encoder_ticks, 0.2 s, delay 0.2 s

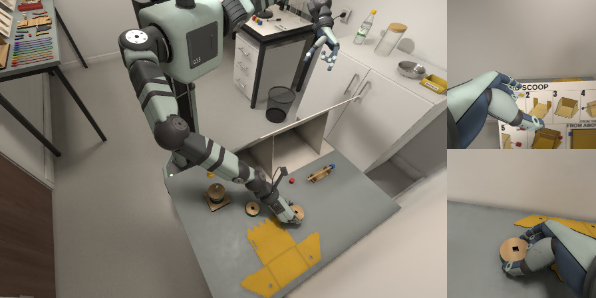R joints 76 26 63 63 5 23 -12, 689 -125 13, 36 59 -73, 85 -52 0, 33, tips 13 8 105, 13 71 106, 5 36 60, -8 34 53. L joints 145 76 55 123 42 -9 -14, 474 201 344, 4 -71 -70, -100 -5 -1, 48, tips 12 2 105, 12 -81 105, 5 -36 62, -9 -33 55. Torso joints 755. Base. Camera 675 -494 701, -41 46 -79, 73 68 2
2908,2339,2769,2770,2103,2314,1911,33,13,8,105,13,71,106,5,36,60,-8,34,53,3693,2914,2669,3453,2526,1943,1891,48,12,2,105,12,-81,105,5,-36,62,-9,-33,55,755,0,0,2048

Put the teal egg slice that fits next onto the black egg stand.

2914,2344,2767,2777,2104,2310,1909,18,13,20,104,14,59,104,5,37,55,-8,34,50,3693,2914,2669,3453,2526,1943,1891,49,12,2,105,12,-81,105,5,-36,62,-9,-33,55,755,0,0,2048
